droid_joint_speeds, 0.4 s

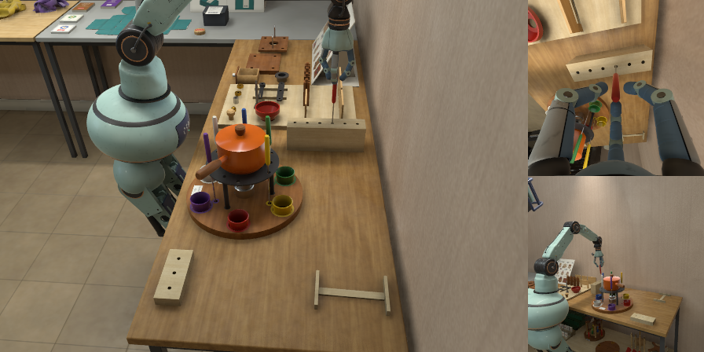R joints 0 33 76 -5 64 41, 578 -20 245, 0 -7 -100, 77 -64 5, 27, tips 0 -22 147, 19 11 147, -18 11 146. Torso joints 298. Base. Camera 494 -1322 882, -9 78 -62, 100 9 -3

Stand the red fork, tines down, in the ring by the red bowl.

[0.00, 0.01, 0.00, 0.00, -0.01, 0.00, 0.88, 0.000, 0.015, 0.000, -0.013, -0.007, 0.000, 0.010, -0.004, 0.000, 0.000, 0.000, 0.000, 0.000]
